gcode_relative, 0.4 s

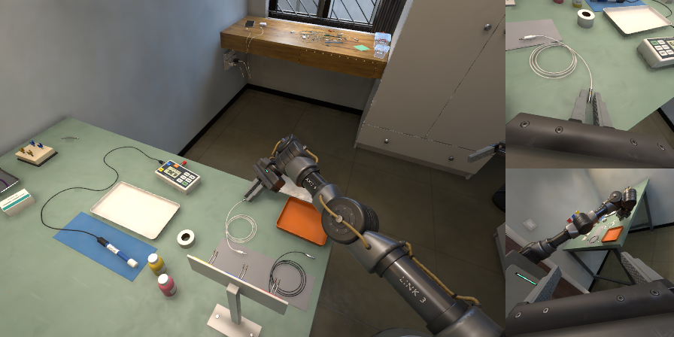R 460 -88 226, -3 97 -22, 94 -5 -34, 110. L 701 502 15, -17 72 -67, 97 22 0, 13. Camera 213 646 675, 66 -21 -72, -29 -96 2

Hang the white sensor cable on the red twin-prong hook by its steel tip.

T2 G91 G1 X1.7 Y3.5 Z5.0 A0.4 B-0.7 C-0.5 S0.5
